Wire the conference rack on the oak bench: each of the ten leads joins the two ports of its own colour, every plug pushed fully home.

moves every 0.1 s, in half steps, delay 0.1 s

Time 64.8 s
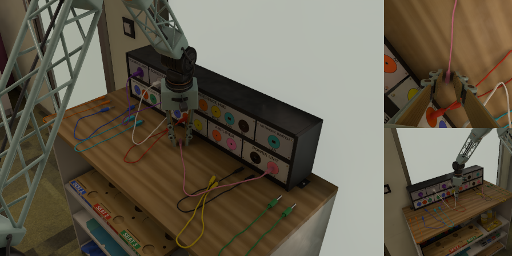C533 R486694524499599512400500494031e449523444

hold
hold
hold
hold
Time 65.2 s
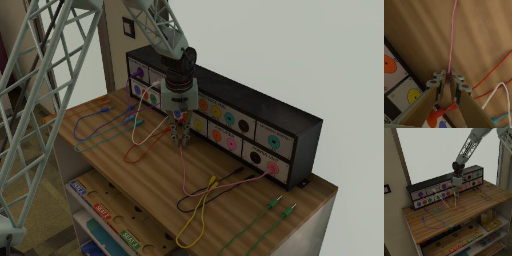C533 R486694524499599512400500494011e449523444

hold
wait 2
R498480498
R495458494
R495430490
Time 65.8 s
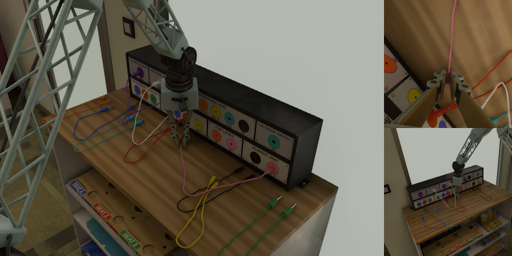C533 R486693524499599512400500494011e449522443

R495414488500500500500
R493410489500502500500
R495420488498506500500
R507450487498516502500
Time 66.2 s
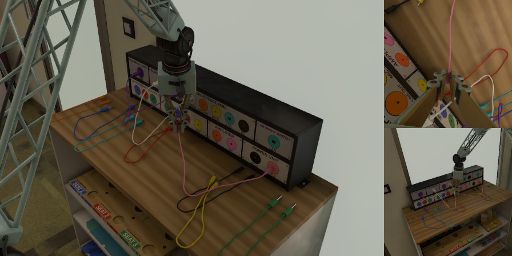C533 R485675522500599513400501495011e443513433

R521480484498528502500
R542506474498532502500
R559518462498532500500
R566522458500534498500
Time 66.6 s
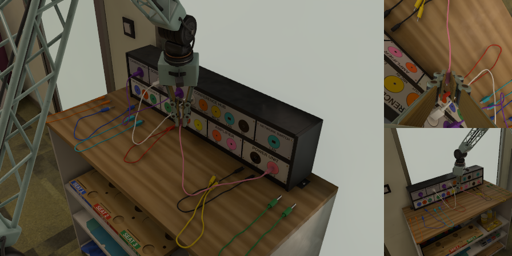C533 R489669518501599512401499513011e443510428

R563524460500536498500
R561522460498536498500
R563524462498536498500
R561524462498534498500
